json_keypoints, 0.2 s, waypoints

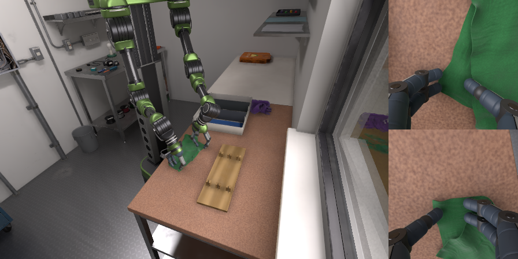R 559 -347 17, -2 -1 -100, -100 -3 2, 29, tips 0 -24 145, 12 23 147, -12 23 147. L 546 -141 18, 10 -9 -99, -91 -42 -6, 31, tips 0 24 145, 12 -24 147, -12 -24 147. Base. Camera 1183 -817 768, -59 58 -57, 73 68 -6
{"right": {"points": [560.7, -346.3, 137.3, 583.3, -346.1, 16.9, 534.0, -347.8, 17.8], "thumb": [0.0, -23.6, 145.0], "index": [11.5, 22.9, 146.6], "middle": [-11.5, 22.8, 146.5]}, "left": {"points": [533.8, -130.8, 137.0, 523.3, -151.8, 16.6, 569.4, -130.4, 19.6], "thumb": [0.0, 24.3, 144.8], "index": [11.5, -23.8, 146.8], "middle": [-11.5, -23.6, 146.9]}, "base": [0.0, 0.0, 0.000]}

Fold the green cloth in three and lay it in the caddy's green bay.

{"right": {"points": [560.8, -346.0, 133.4, 581.9, -345.5, 12.9, 533.9, -347.1, 14.1], "thumb": [0.0, -22.3, 145.7], "index": [11.5, 21.0, 146.6], "middle": [-11.5, 20.8, 146.5]}, "left": {"points": [534.5, -130.8, 133.4, 524.7, -151.3, 13.0, 569.9, -130.3, 16.0], "thumb": [0.0, 23.7, 145.5], "index": [11.5, -21.3, 146.7], "middle": [-11.5, -21.2, 146.9]}, "base": [0.0, -0.1, 0.000]}
